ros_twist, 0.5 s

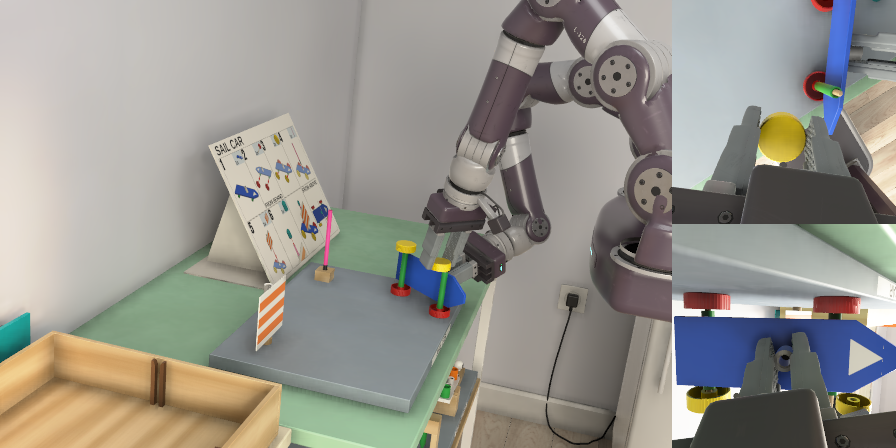R 408 -110 72, 61 70 -38, -79 58 -21, 15. L 396 -6 149, 23 -21 -95, -68 -74 0, 37. Base. Camera 153 1425 642, 28 -91 -30, -95 -31 9

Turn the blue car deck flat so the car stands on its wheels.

right_twist: {linear: {x: 0.000, y: 0.000, z: 0.000}, angular: {x: 0.00, y: 0.00, z: 0.00}}
right_gripper: {position: 0.000}
left_twist: {linear: {x: -0.008, y: -0.107, z: -0.002}, angular: {x: 0.01, y: 0.01, z: -0.46}}
left_gripper: {position: 0.027}
cmd_vel: {linear: {x: 0.000, y: 0.000}, angular: {z: 0.000}}
